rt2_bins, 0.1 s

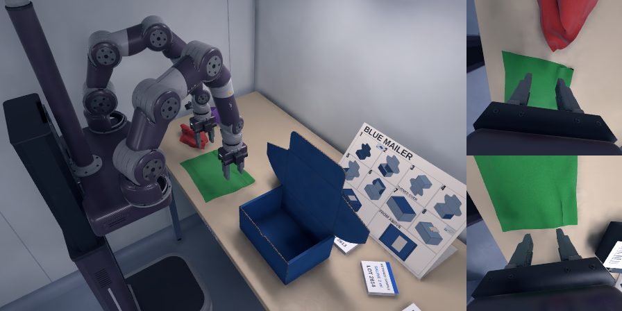R 392 -97 87, 0 0 -100, 100 0 0, 48. L 392 125 86, 0 0 -100, 100 0 0, 48. Base. Camera -64 -870 951, 38 65 -66, 85 -53 -3

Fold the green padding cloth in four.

0 128 128 128 128 128 128 124 128 128 128 128 128 128 123 128 128 128
